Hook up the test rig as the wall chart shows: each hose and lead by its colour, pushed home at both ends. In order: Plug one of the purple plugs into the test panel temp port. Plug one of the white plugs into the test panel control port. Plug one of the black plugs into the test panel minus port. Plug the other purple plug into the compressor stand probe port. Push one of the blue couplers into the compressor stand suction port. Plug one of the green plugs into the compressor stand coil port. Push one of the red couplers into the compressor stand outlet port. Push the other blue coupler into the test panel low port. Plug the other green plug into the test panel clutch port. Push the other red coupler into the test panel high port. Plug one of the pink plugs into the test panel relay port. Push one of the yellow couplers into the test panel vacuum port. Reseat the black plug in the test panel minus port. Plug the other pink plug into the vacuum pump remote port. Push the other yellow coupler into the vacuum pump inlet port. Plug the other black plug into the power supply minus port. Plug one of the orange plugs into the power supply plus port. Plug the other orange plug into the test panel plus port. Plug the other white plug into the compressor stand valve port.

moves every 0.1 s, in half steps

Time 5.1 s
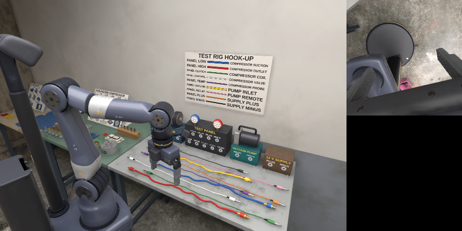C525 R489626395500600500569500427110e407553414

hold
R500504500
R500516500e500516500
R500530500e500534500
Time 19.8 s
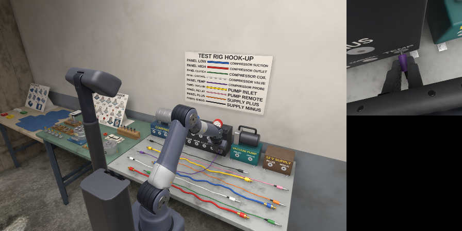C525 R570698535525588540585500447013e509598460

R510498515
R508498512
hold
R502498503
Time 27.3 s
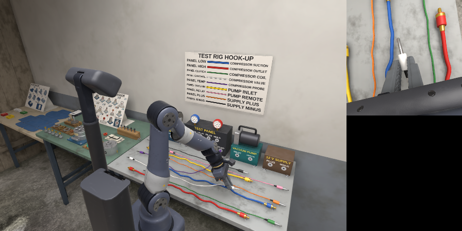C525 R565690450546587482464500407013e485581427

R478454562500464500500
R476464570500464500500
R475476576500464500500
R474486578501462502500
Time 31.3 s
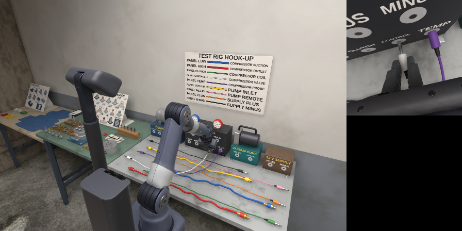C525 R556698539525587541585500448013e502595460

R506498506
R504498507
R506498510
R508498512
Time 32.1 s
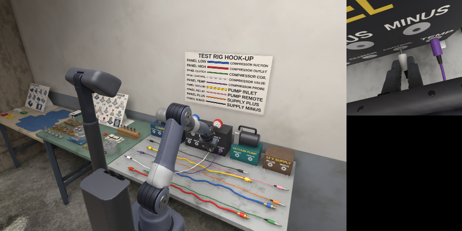C525 R558698542525588540585500448013e503596462

R511498517
R513498520
R511498517
R509498513
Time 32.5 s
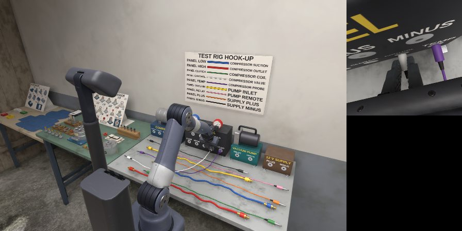C525 R559698544525588540585500448013e504597463

R506498506
R503498501
R501498497
R498498497
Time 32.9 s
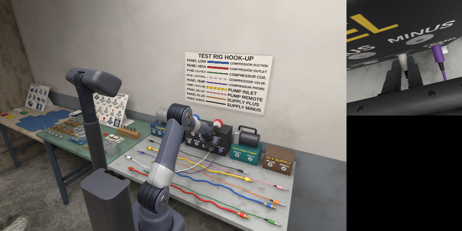C525 R559698544525588541585500448013e504597463

hold
hold
R500498496500500500516
hold
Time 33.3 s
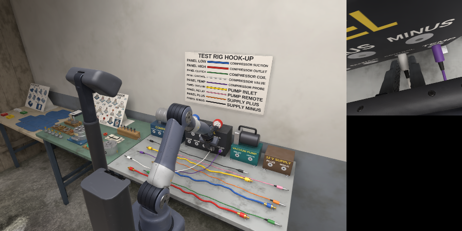C525 R559698544526587541585500448022e504597463

hold
R499498498
R498492497
R492472491
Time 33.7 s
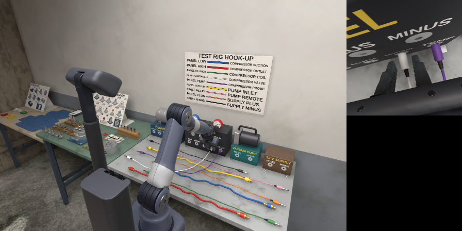C525 R559697543525588541585500448029e503597463

R482448483502496499500
R466426481502482499500
R451416484500470500500
R437416495500464500500
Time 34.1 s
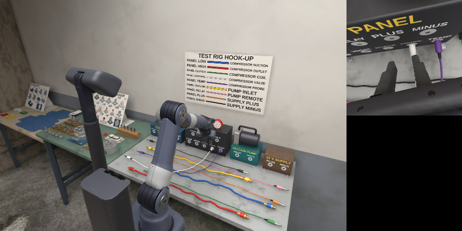C525 R552683540521587545591500458029e497590454

R425426505501464502500
R417440515501464502500
R413450523500464500500
R409462532500462500500
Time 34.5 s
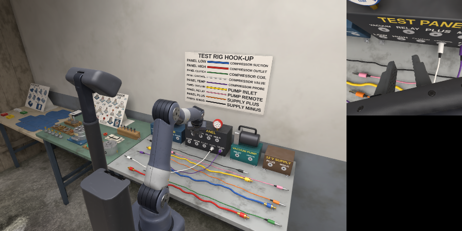C525 R532669545506587549599500488029e490586447

R405472537500462500500
R407482541500464500500
R405488545501464502500
R406498546501464502500
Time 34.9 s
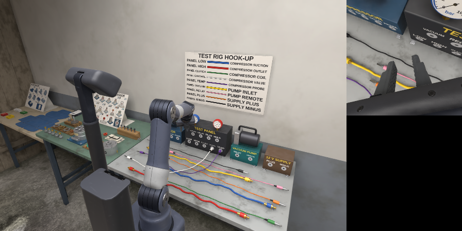C525 R514666553495587549599500512029e486586450

R409506547501464502500
R410512549500464500500
R408518550500464500500
R413524549501464502500
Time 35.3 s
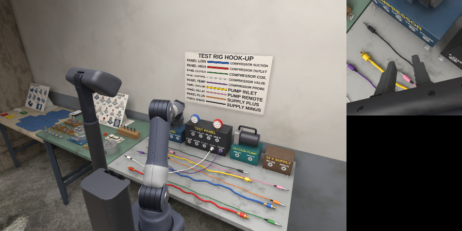C525 R492669565480587545591500541029e484590459

R417530549501464502500
R420538549501464502500
R420544546501464502500
R425552546501464502500
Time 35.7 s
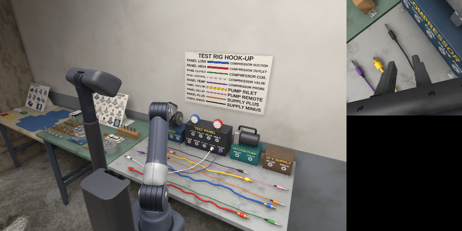C525 R474678576468587538577500564029e481598473

R432560542501466502500
R438570540502464499500
R445570533503468501500
R462560522501476502500
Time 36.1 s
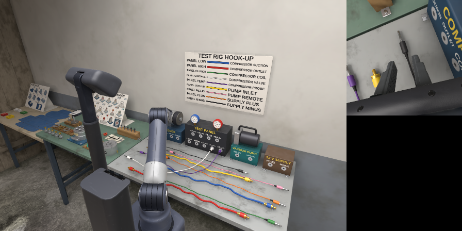C525 R461693585460587529559500581029e479610487

R479542511501486502500
R493518504
hold
R501498497
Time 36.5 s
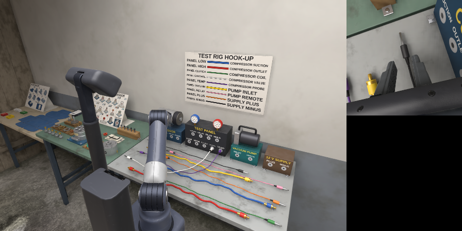C525 R459697586458586528555500583029e478615491

hold
R498502501
R491516508
R484530515
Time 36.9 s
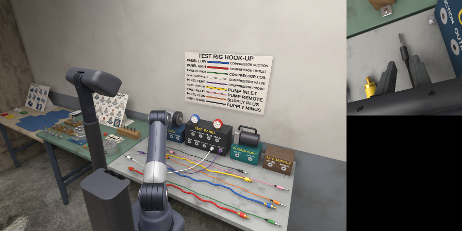C525 R458699587458586528555500583029e478616492

R483532514
R488524508
R491516504
R492514503
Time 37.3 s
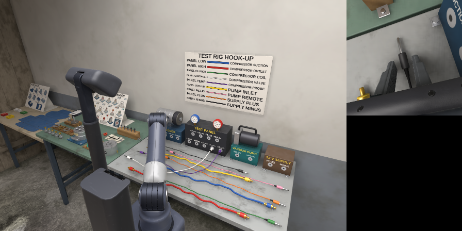C525 R455706589458586528555500583029e476620495

R496510500
R498504501
R499500498
R499500498
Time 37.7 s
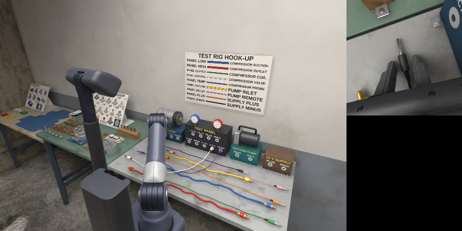C525 R455707590458586528555500583029e476621496

R501498497500500500471
hold
hold
hold
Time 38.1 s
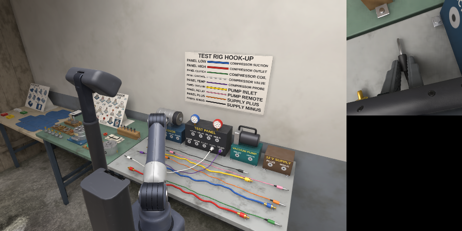C525 R455707590458586528555500583014e476621496

hold
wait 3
R501474497500502500500
R504448495500506500500
R513420487500516500500
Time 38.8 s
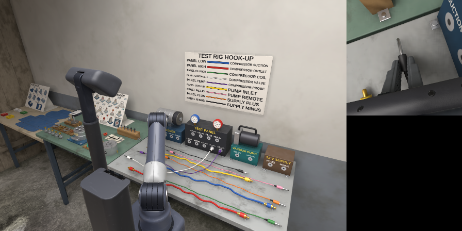C525 R455702590459586529557500582013e476619494

R523410476500526500500
R536406467500530500500
R547414458499532498500
R557424452500532500500
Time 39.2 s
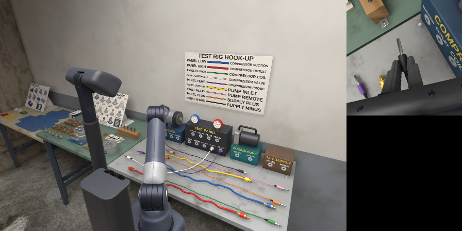C525 R462683584466587537573500568013e477604481

R561434444500532500500
R569446441500532500500
R576454437499532498500
R579464435499532498500
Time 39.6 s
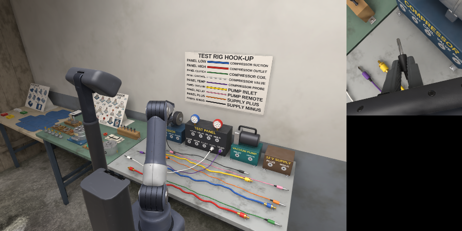C525 R477671571476586544588500548013e480593465

R581470434500532500500
R582476435500532500500
R585482433497532499500
R585488436497532499500
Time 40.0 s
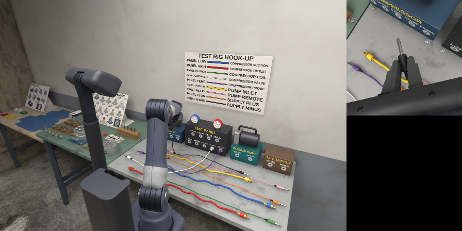C525 R492666559486586548596500529013e482586451

R586494438500532500500
R589498438500534500500
R591502439500534500500
R591506442499534498500
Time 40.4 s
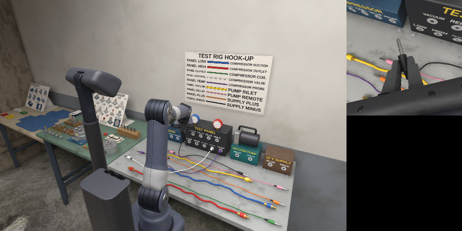C525 R513665544499587550600501501013e483583441

R592510443499532498500
R592514448499532498500
R595520451500534500500
R597524459500534500500
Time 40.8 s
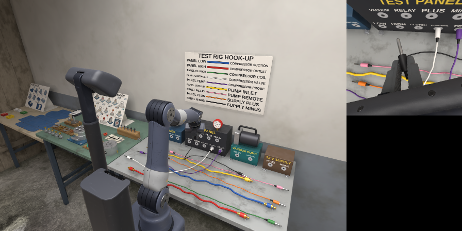C525 R531668534510587549598500480013e485583438

R599532465499534498500
R598540482499534498500
R590544499500532500500
R567540516500524500500
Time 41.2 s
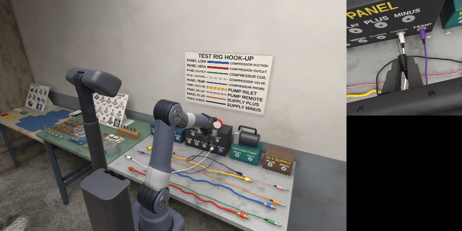C525 R554677528523587544588501453013e493586444

R541532523499516498500
R518518517
hold
hold
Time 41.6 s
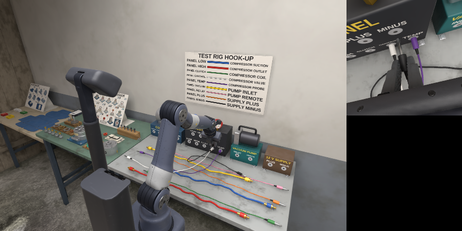C525 R560681531526587542585500447013e497588449

hold
hold
hold
R501498502
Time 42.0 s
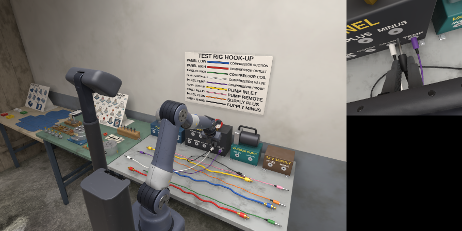C525 R560681531526587542585500447013e497588449

R503498505
R504498507502502499500
R504498507
R504498507
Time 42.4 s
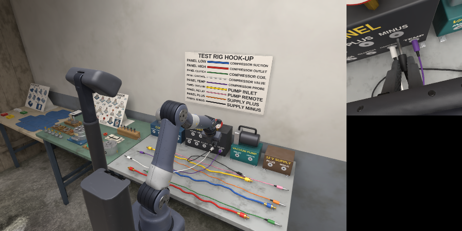C525 R560681533527587542584500446013e498589450

R505498508
R505498508
R504500507
R504500507
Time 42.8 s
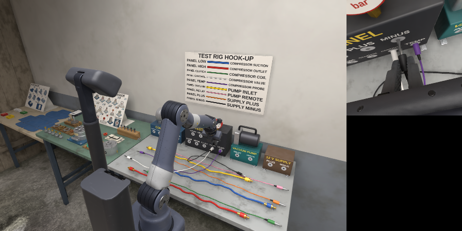C525 R562681535527587542584500446013e499590451

R505498508
R505498508
R505498508
R505498508
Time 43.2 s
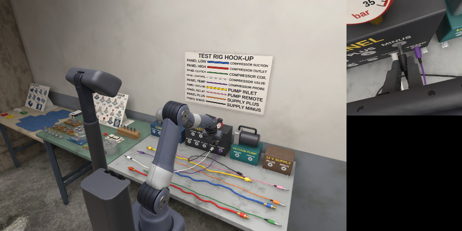C525 R563681536527587542584500446013e500591453

R506498510
R508498512
R506498510
R508498512
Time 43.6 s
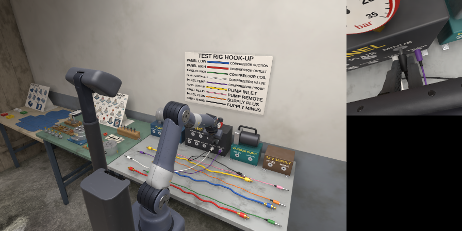C525 R564681538527587541584500446013e501592454

R509498513
R510498515
R511498517
R510498515
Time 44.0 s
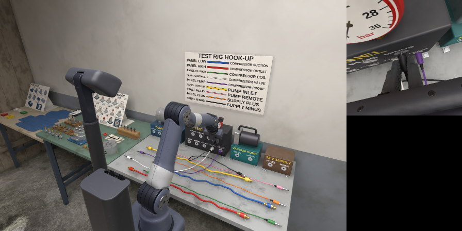C525 R565681540527587541584500446013e502593456

hold
R503498505
R500498500
R498498497
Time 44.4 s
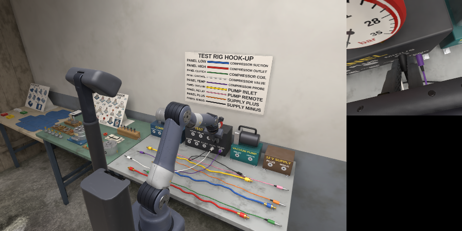C525 R565681540527587542584500446013e502593456

R497498495
hold
hold
R499498498
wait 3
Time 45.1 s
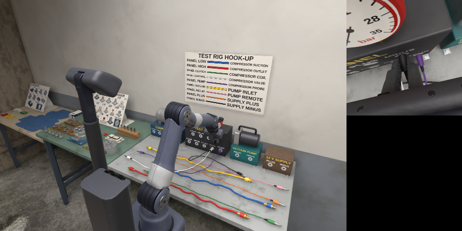C525 R565681540527587542584500446013e502593456

R499498498500500500516
hold
hold
hold
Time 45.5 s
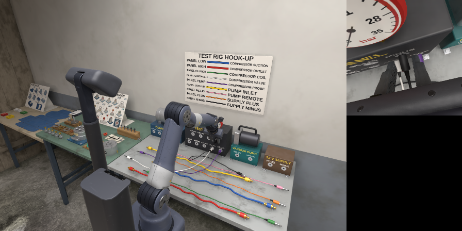C525 R565681540527587542584500446029e502593456

R497494495
R491474487
R481452479500496500500
R465430472500484500500
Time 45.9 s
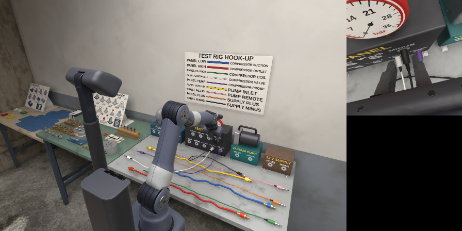C525 R562674538526587543586500449029e499590452

R450418470500470500500
R435420473500464500500
R422430479500464500500
R410442486501464502500
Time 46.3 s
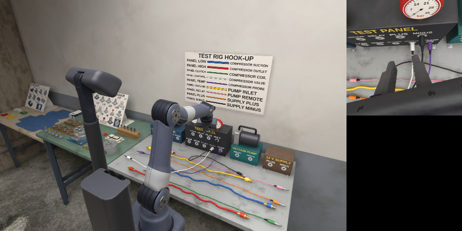C525 R547658533515586548596499472029e490584441

R401456490499462503500
R395470496498462501500
R394482502500464500500
R393494507500464500500
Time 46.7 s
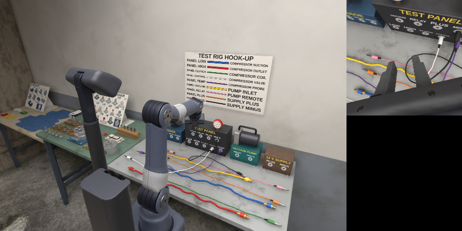C525 R525652533501586550600499499029e482581433

R391502508498462501500
R393510512499462503500
R394518513501464502500
R395524515501464502500
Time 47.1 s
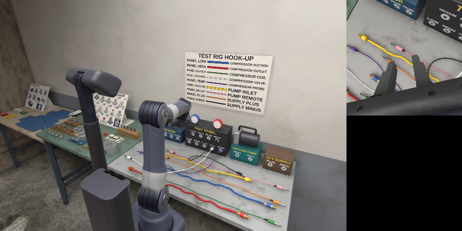C525 R502655535487587548597500526029e478581431

R398530516500464500500
R400536519500464500500
R403542520500462500500
R406548520501462502500
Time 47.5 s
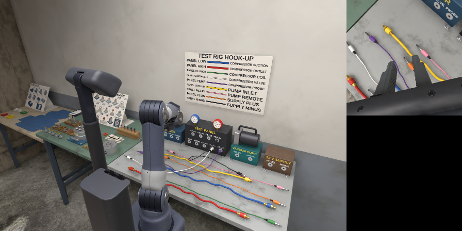C525 R483662539477587544587499549029e477582436

R409552521499464503500
R413556520499464503500
R417562523500464500500
R424566523500466500500
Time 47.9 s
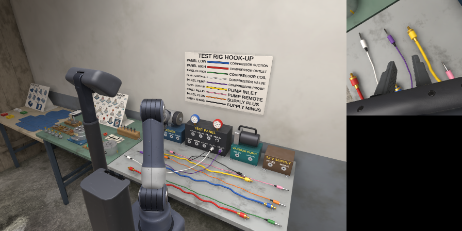C525 R461676545464587534569500573029e476585448

R429572522501464502500
R436578520501464502500
R445578519500468500500
R461568513500476500500
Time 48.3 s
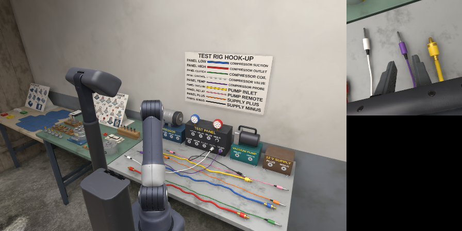C525 R449691549457587525551500586029e473592464

R478548510501486502500
R489524502501494502500
hold
hold
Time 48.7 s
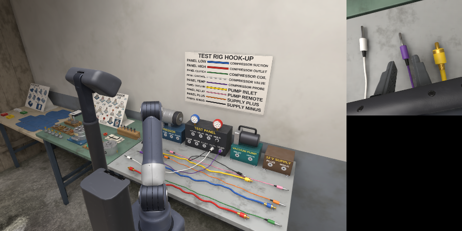C525 R446698550455587522545500589029e473595470

hold
R502498499
hold
R502498499
R503498501
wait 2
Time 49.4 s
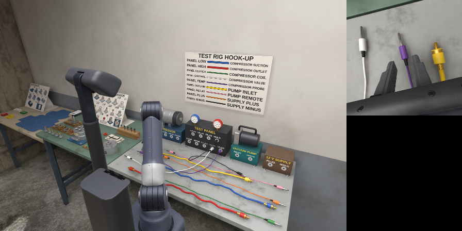C525 R446698551455587522545500589029e473595470

R499500498
R492512503
R485524507
R483528506
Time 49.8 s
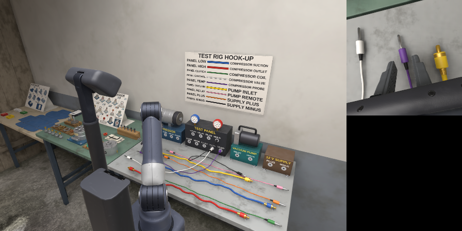C525 R444702552455587522545501589029e472597472

R484524505
R489520505
R492516503
R496510500
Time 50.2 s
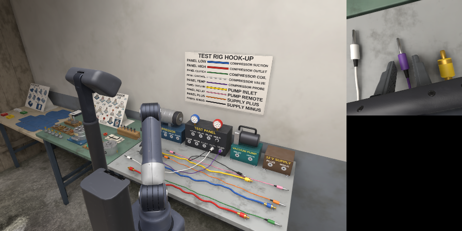C525 R441706553455587522545500589029e470599475

R497506499
hold
R502500499
R502500499502502499471
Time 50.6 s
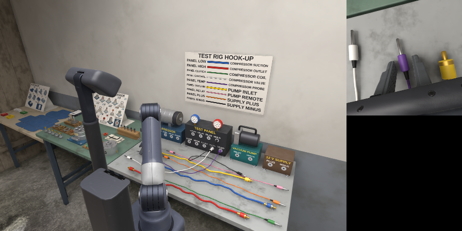C525 R441707553455587522545500589029e470600476

hold
R501498497500500500500
hold
hold
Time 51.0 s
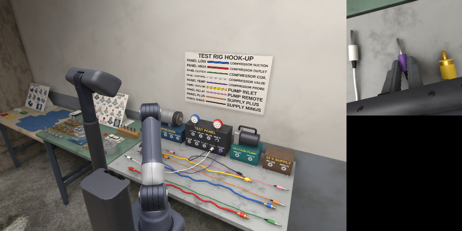C525 R441707553456587523545500589013e470600476

hold
hold
hold
R503478498500502500500
R509456499500508500500
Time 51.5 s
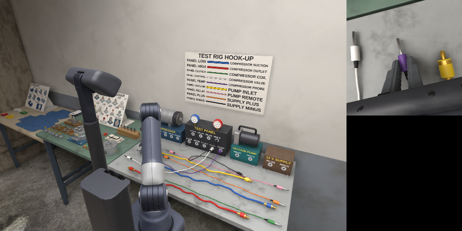C525 R441704553456587523547500588013e470599475

R516448499500520500500
R522454500500532500500
R530460502500536500500
R538466504500538500500
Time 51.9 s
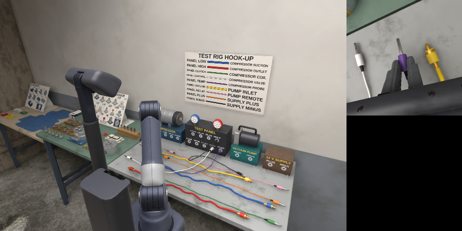C525 R447695554462587533566500575013e471594467

R543472503500538500500
R545478504502538499500
R549484506502538499500
R550488508500538500500
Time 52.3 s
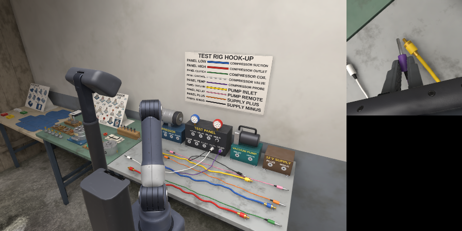C525 R457691555474587542585500553013e473590461

R550492508500538500500
R549496506500538500500
R550498508500538500500
R551500510500538500500
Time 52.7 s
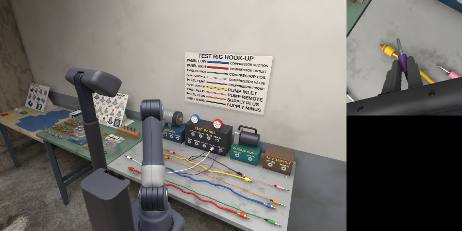C525 R466690557485587547595500530013e474590460

R550502511500538500500
R548504512500538500500
R548506512500538500500
R549508514502538499500
